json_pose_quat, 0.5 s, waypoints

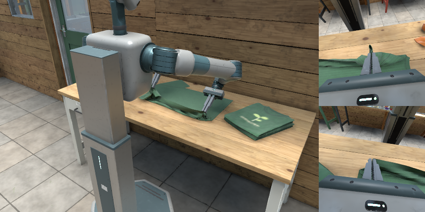R 478 -250 867, -85 0 -53, 0 100 0, 4. L 518 192 916, -70 0 -72, 0 100 0, 5. Base. Camera -791 -862 1648, 70 53 -47, 59 -80 -3
{"right": {"position": [0.478, -0.250, 0.867], "rotation": [0.486, -0.001, -0.874, 0.002], "gripper": 0.004}, "left": {"position": [0.518, 0.192, 0.916], "rotation": [0.377, 0.002, -0.926, -0.001], "gripper": 0.005}, "base": [0.000, 0.000, 0.000]}

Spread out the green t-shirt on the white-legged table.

{"right": {"position": [0.498, -0.250, 0.849], "rotation": [0.496, 0.002, -0.869, 0.004], "gripper": 0.007}, "left": {"position": [0.562, 0.191, 0.866], "rotation": [0.393, 0.000, -0.920, -0.002], "gripper": 0.007}}
